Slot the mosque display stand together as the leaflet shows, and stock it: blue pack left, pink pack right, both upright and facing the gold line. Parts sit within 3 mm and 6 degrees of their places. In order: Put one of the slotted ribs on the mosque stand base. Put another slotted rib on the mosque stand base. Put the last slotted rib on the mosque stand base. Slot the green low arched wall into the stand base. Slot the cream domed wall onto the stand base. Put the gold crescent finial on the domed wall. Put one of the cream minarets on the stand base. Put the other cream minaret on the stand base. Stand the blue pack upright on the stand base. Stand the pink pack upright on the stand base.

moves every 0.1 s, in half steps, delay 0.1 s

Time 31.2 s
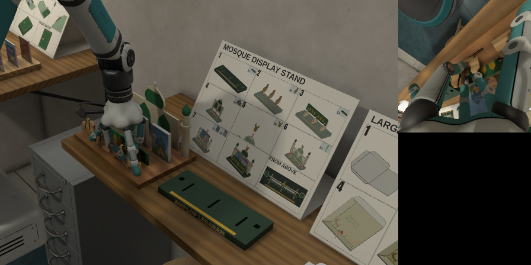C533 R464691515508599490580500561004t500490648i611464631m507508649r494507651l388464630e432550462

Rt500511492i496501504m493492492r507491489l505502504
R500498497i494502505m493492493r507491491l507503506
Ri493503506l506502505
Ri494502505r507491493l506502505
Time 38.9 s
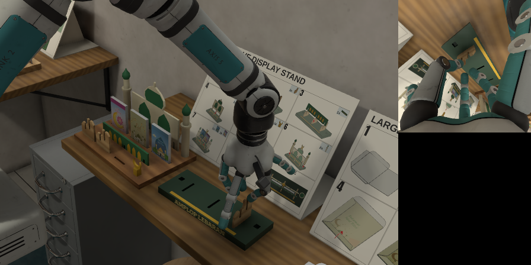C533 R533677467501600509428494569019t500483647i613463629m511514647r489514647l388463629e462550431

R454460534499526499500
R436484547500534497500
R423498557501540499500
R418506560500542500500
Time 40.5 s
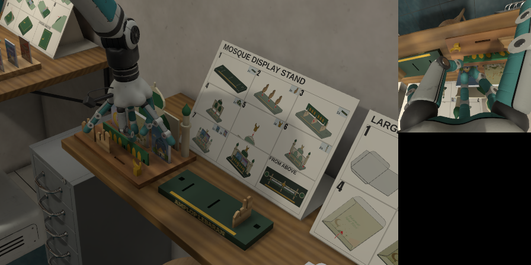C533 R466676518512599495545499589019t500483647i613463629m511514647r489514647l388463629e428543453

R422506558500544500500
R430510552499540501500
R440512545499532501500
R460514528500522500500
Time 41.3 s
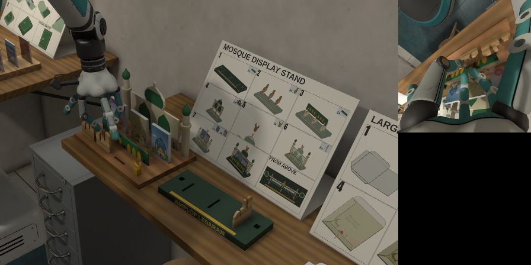C533 R447681532510599490573500568019t500483647i613463629m511514647r489514647l388463629e422550465

hold
R500510497
R500524497
R503540497
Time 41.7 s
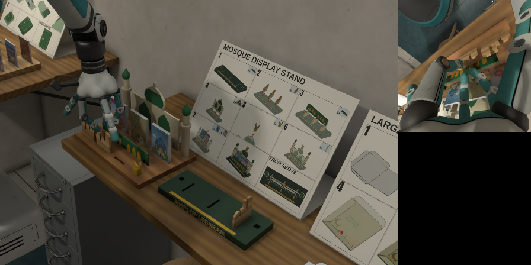C533 R447683532510599490573500568019t500483647i613463629m511514647r489514647l388463629e423550466

R503550497
R501544496
R500528497
R498512496
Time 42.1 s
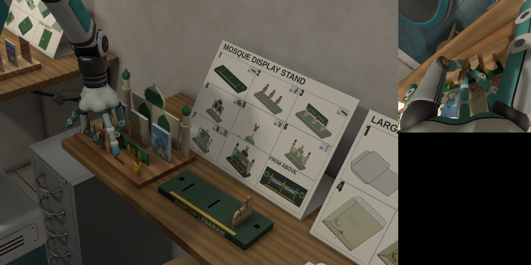C533 R448692532510599490573500568019t500483647i613463629m511514647r489514647l388463629e424555470

R500502497
hold
Rt500502500m498498500r502498500
Rt500505500m497496500r504495500
Rt500505500m497495500
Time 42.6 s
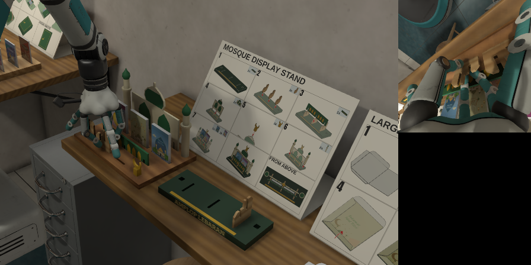C533 R448693532510599490573500568019t500483647i613463629m510514647r490514647l388463629e424556471

Rt500505500m496495500r504495500
Rt500505499m496495499r504495499
Rt500505500m496495499r504494500
Rt500501499m495494501r505494501
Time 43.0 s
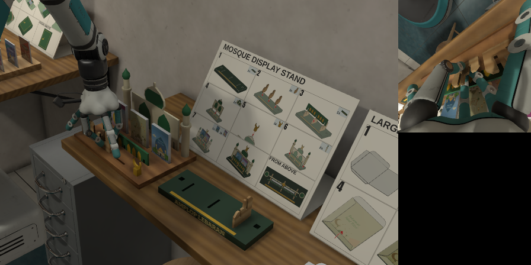C533 R448693532510599490573500568006t500490647i613463629m507509648r493509648l388463629e424556471

Rt500504497i499501501m496496497r503496496l501500501
Rt500508494i495502505m494493493r506493492l503501503
Rt500512492i494502505m492492490r507491490l505502505
Rt500511494i494502505m493492492l506502505
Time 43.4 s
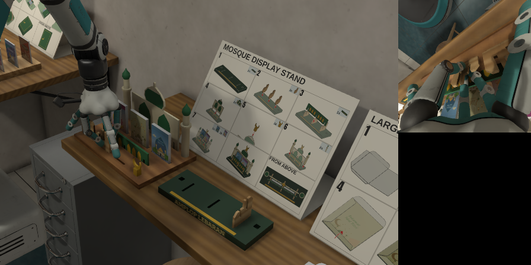C533 R448693532510599490573500568003t500491646i611464631m506507648r494507648l389464631e424556471

Rt500509495i494502505l506502505
Ri494502505l506502505
Ri494502504m493491494r507491494l506502504
Ri494502504l506502504
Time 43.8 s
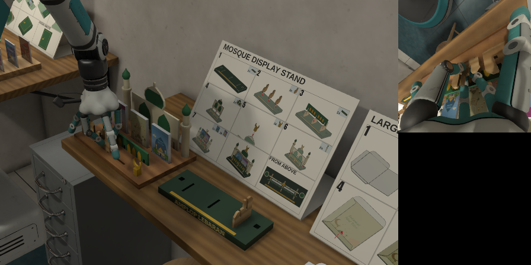C533 R448693532510599490573500568003t500491646i603466637m506508647r494507647l396466637e424556471

R500496497i494502504l506502504
R500486497i493502504l506502504
R500470497t500509495l507502504
R500450497l506502503
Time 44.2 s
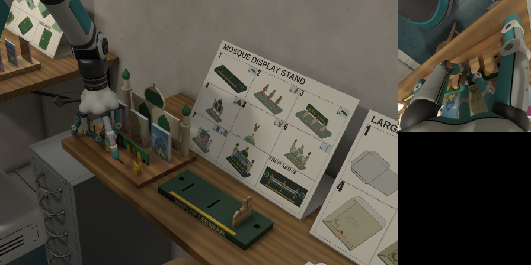C533 R448692532510599490573500568003t500491646i596469642m506508647r494507647l403468641e424556471

R503434494500496500500i496501502l505502502
R514430488500490500500l504502502
R526440478500482500500
R547462462500470500500i498501501
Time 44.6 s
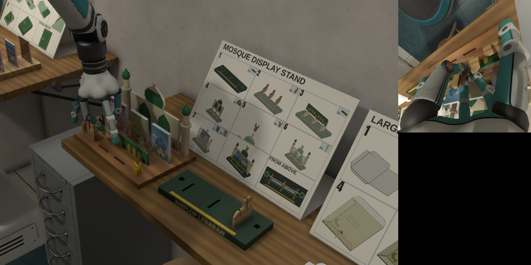C533 R450678531510599491569499572003t500491646i591470644m506508647r494507647l410471644e423547461

R564484451500458500500
R574500443500450500500
R579506440500448500500
R581508439500448500500
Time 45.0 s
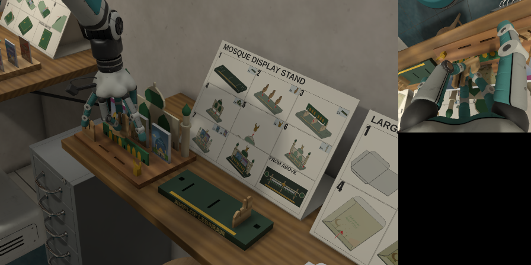C533 R462675522512599494547499588003t500491646i590471645m506508647r494507647l411471645e427544456

R579510437499446499500
R578510439500446497500
R579508440501446499500
R581508439500446500500
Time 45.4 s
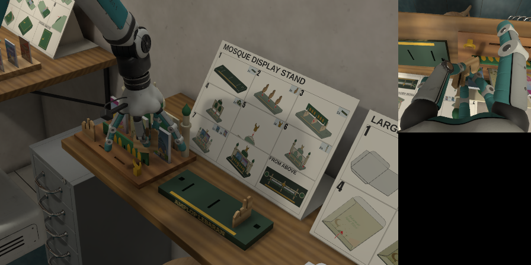C533 R480678509513599500508499600003t500491646i590471645m506508647r494507647l411471645e433542449

R581508439499446499500
R581510439499446499500
R581510439500446500500
R579510440500446500500
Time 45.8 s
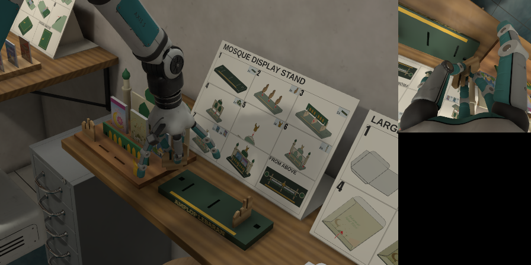C533 R500681494512599506462499593003t500491646i590471645m506508647r494507647l411471645e444544442

R578512442500448497500
R567520448500454497500
R554526458499464499500t500510494m493492494r508492493
R532528475499478499500
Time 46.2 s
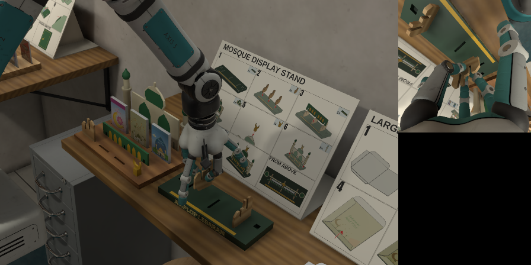C533 R515684484510599509434499575003t500491646i590471645m506508647r494507647l411471645e452546439

R511526488500490500500
R501514496
hold
hold
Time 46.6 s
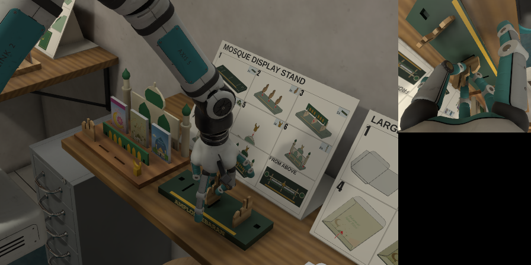C533 R519689481508599510426499568003t500492645i590471645m506508647r494508647l411471645e457550439

R499500499
R501502499501502501500
R501502499500502503500
R500502497500502503500
R497502497
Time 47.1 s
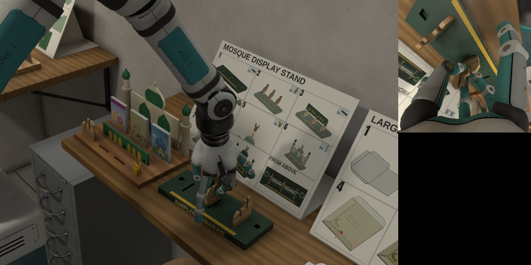C533 R519690481508599510427499568003t500492645i590471645m506508647r494508647l411471645e458551440

R497504497
R499504499
R500504497
R500504497
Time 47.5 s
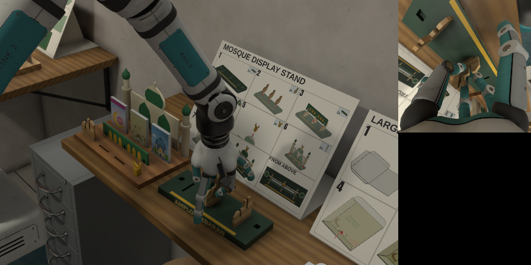C533 R519691481507599510427498569003t500492645i590471645m506508647r494508647l411471645e458551440

R499506499
hold
hold
hold
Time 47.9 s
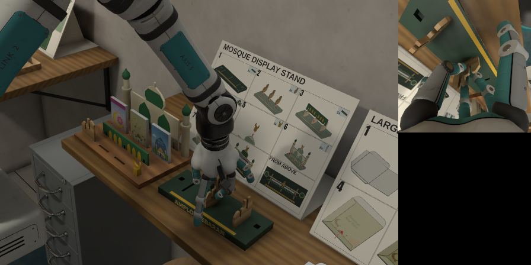C533 R519692481507599510427498569003t500492645i590471645m506508647r494508647l411471645e459552440

R500500497
R501502499
R501504499
R500506497
R499504499m492492494r507492494
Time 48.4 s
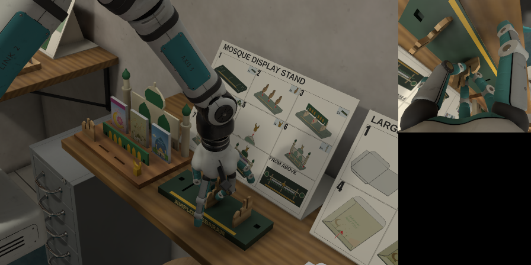C533 R519693481507599510427498569003t500492645i590471645m506508647r494508647l411471645e459552440

R499502499t500508496m494494496r505494496
Rt500502499m498498499r502498499
Rt500499500m500500499r500500499
Rm500500499r500500499
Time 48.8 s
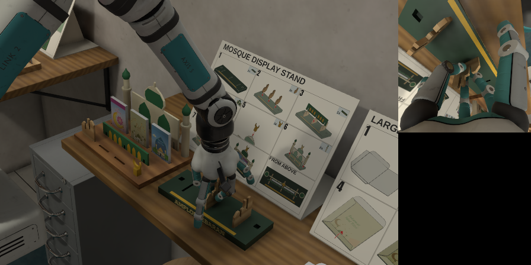C533 R519694481507599510427498569004t500491646i590471645m506509648r494509648l411471645e460553441

Rt500499499m501500499r500500499
Rm501501500r500501500
Rt500497500m502502500r499502500
Rt500493501i508498496m503505500r496505500l492497496
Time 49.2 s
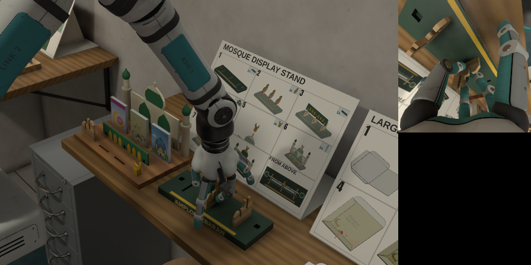C533 R519694481507599510427498569007t500489645i590471645m508509647r493509647l411471645e460553441

Ri513496492l487495492
Ri513496492r498503500l485495490
Ri513496491l487496491
Ri511496492l491497493
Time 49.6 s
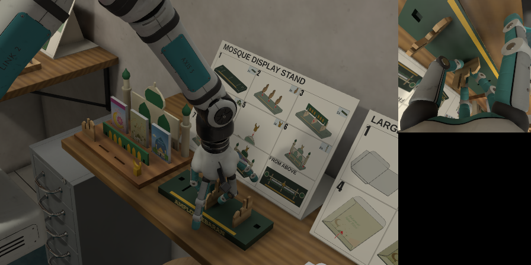C533 R519694481507599510427498569018t500483646i600468639m510514647r490514647l400467639e460553441

Ri508497493l493498495
Rl495498496
Ri503499497l497499497
hold
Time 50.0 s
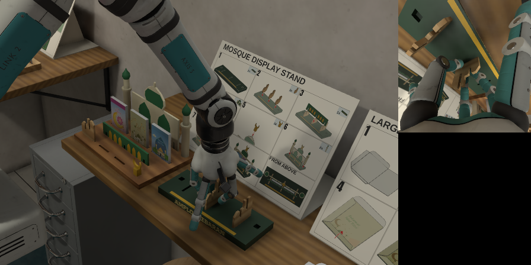C533 R519694481507599510427498569019t500483646i610464632m511514647r490514647l388464630e460553441

Rl499500499
R499496499l498499498
R499484499i503499497
R500468497l496499496
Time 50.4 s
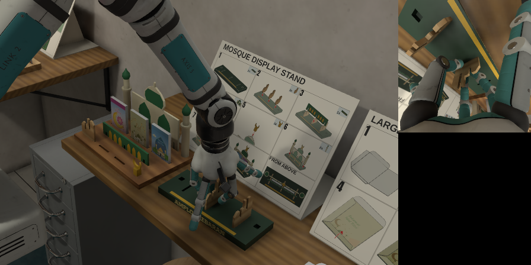C533 R519694481507599510427498569019t500483646i611464631m511514647r490514647l390464632e460553441

R500446497
R494430497499502501500l497499497
R479428502499508501500l497499497
R462438508500516500500
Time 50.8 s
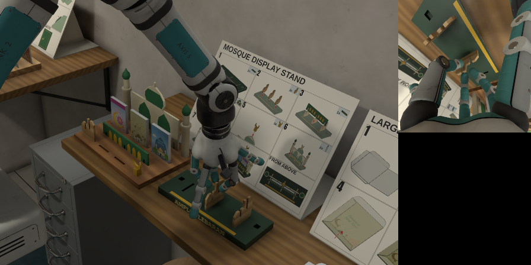C533 R519683481507599510428498569019t500483646i612464630m511514647r490514647l389464631e454547437

R439462514500528500500
R418484522500536500500
R412496534500542500500
R412500549500546500500
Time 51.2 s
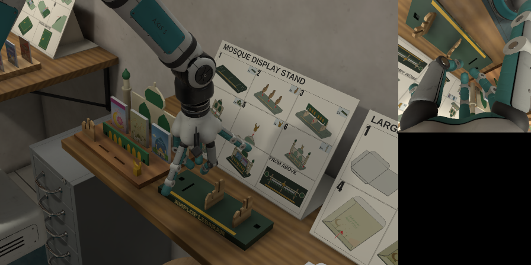C533 R506674484509599508443498582019t500483646i612464630m511514647r490514647l389464631e443540435

R415504560500546500500
R418502565500546500500
R421502565500546500500
R424502568501546501500
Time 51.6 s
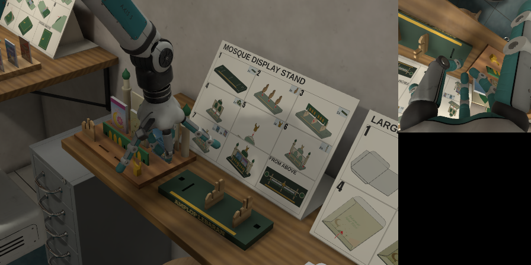C533 R487675497512599504474499597019t500483646i612464630m511514647r490514647l389464631e435539441

R425502569501546501500
R425502569500546500500
R424502568500546500500
R424502568500546500500
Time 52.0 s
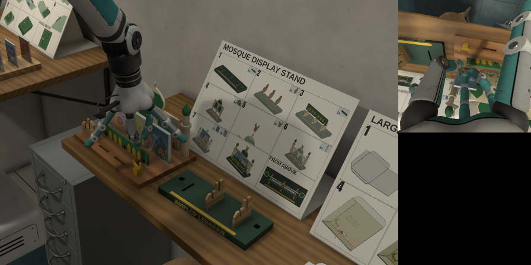C533 R468676514513599498514500599019t500483646i612464630m511514647r490514647l389464631e428542452

R425502569501546501500
R425502569501546501500
R424502568500546500500
R425502567500544500500
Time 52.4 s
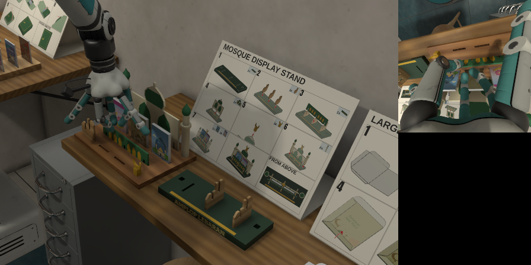C533 R454677528512599494543500590019t500483646i612464630m511514647r490514647l389464631e424546459

R432504562501540501500
R442508552501536501500
R461512535501524501500
R479514519501512501500
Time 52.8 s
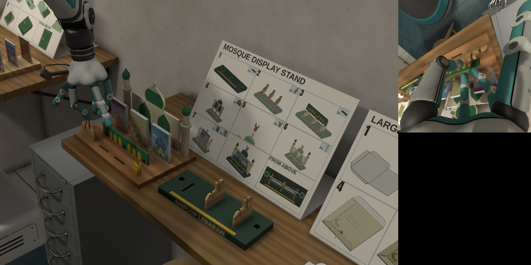C533 R438678542510599490569500573019t500483646i612464630m511514647r490514647l389464631e418553469

R492510506
R497502500500502500500
R500498497
hold
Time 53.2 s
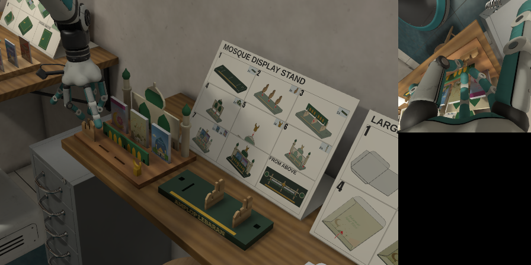C533 R435681545509599489573500568019t500483646i612464630m511514647r490514647l389464631e418555472

hold
hold
R500510497
R500524497
R501540499
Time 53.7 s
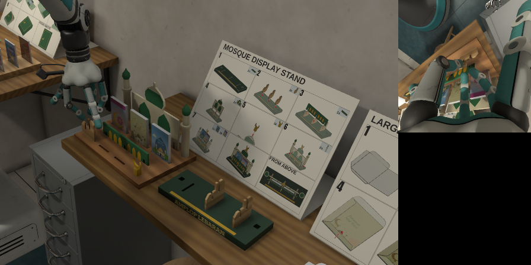C533 R435683545509599489573500568019t500483646i612464630m511514647r490514647l389464631e418557473

R501548499
R500544497
R500530497503498500500
R500514497
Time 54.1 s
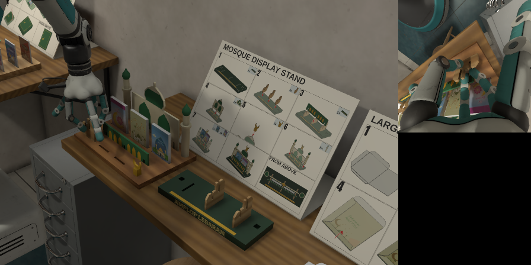C533 R436691545509599489573501568019t500483646i612464630m511514647r490514647l389464631e418561477

hold
hold
Rt500501500i501500499m498498499r502498499l499499498
Rt500504500m496495499r504495499
hold
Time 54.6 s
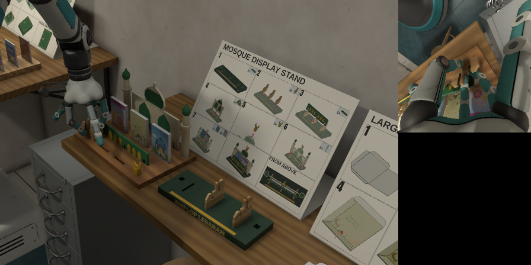C533 R436694545509599490573500569018t500483646i612464630m510514647r490514647l389464631e419561477

Rt500505500m497496500r503496500l497499497
Rt500505500m497496500r503496500
Rt500505500m497496500r503496500
Rt500505500m496495500r504495501
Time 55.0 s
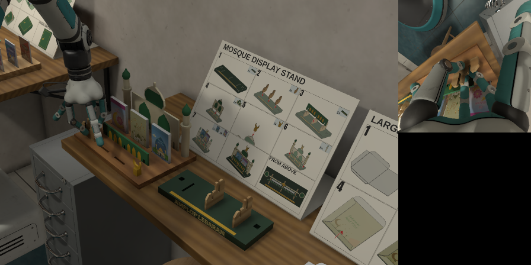C533 R436693545509599490573500569007t500488647i611464631m507509647r493509647l391464632e418561477

Rt500501499m496496500r502498498
Rt500505497i501500499m496496496r504495496l498500498
Rt500509494i498501502m494493493r506493493l501501501
Rt500511493i495501504m493492492r508491493l504502504
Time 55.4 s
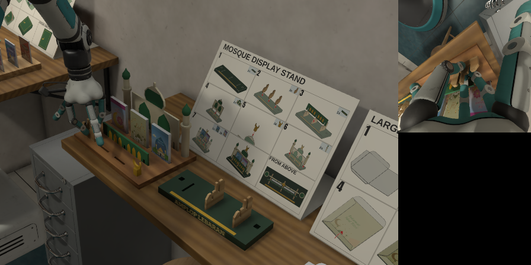C533 R436693545509599491573500569004t500489647i610464632m506507649r493507648l391464632e418561477

Ri493502505r507492493l505502504
Rt500511494i494502505m492491494r507491494l505501504
Ri494502504l504501503
Ri494502504l505501503
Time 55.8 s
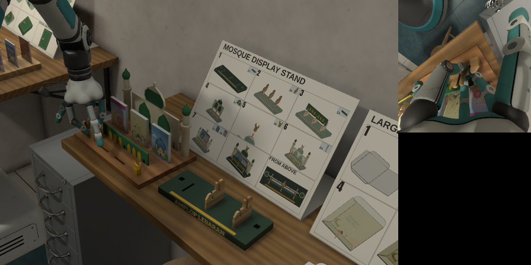C533 R436694545509599490573500569003t500491646i603467637m506507647r494507647l397466638e418561477

R500494497l503501502
R500484497i495502503m492491493r508491493l502501501
R501468496i495502503l503501502
R504448493500498500500
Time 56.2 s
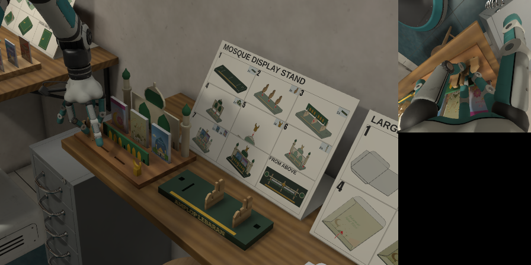C533 R436691545509599491573500569003t500491646i596469642m506507648r494507647l401468640e418559476

R512434487500490500500i496501502l504501502
R532444472500476500500
R554462458499464499500
R571480446499454499500i498501501l503501501
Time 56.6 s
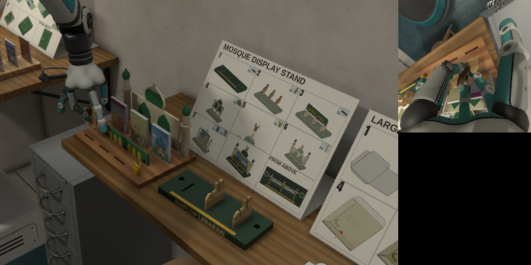C533 R441680541511599492563499578002t500491646i592470644m506507647r494507647l406469643e420551467

R579490437500444500500
R583496433500442500500i498501501l504501502
R583496433499442499500
R583498433499440499500
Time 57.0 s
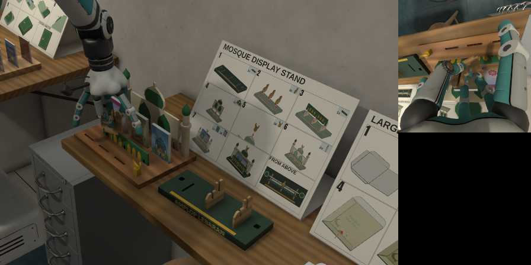C533 R459678528513599497526499596002t500491646i591471645m506507647r494507647l409470644e426546458

R585496435500440497500
R585496435500440497500
R583496433499440499500
R582498435500442500500
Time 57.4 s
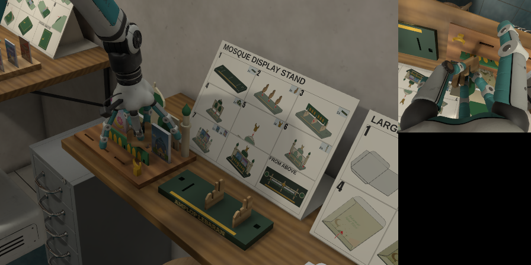C533 R475678516514599503486499599002t500491646i590471645m506507647r494507647l410470645e432543451

R582498437501444499500
R579502437500444497500
R575506442500446497500
R561524453500458497500
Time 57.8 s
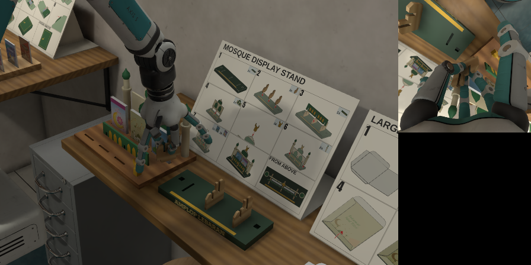C533 R495678501512599509442499581002t500491646i590471645m506507647r494507647l410470645e441542443

R545542465500470500500
R522546480500482500500
R508536491
R500520497
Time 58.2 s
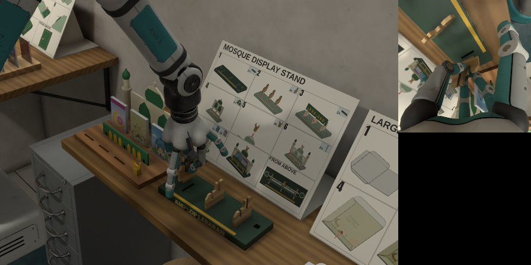C533 R504687495509599512427499568002t500491646i590471645m506507647r494507647l410470645e449547445

hold
hold
hold
R500502497501498501500
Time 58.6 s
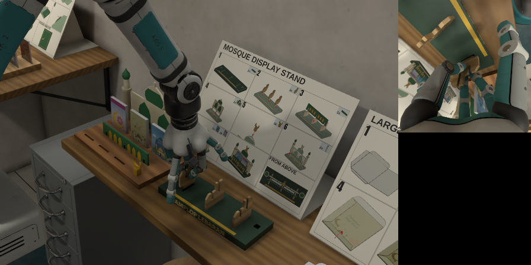C533 R504689495510599512427499568002t500491646i590471645m506507647r494507647l410470645e449547445

R500506497
R500506497500500503500
R499504499
R499504499
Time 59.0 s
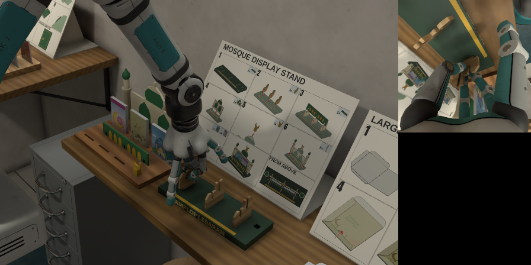C533 R504690495508599512426498568002t500491646i590471645m506507647r494507647l410470645e450548446

R500504497
R500504497
R500504497
hold
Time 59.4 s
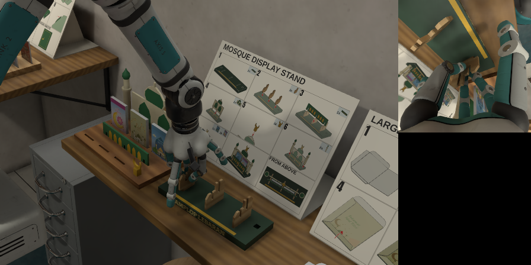C533 R504691495508599512426498568002t500491646i590471645m506507647r494507647l410470645e451549446

R500502497
hold
hold
R497496497
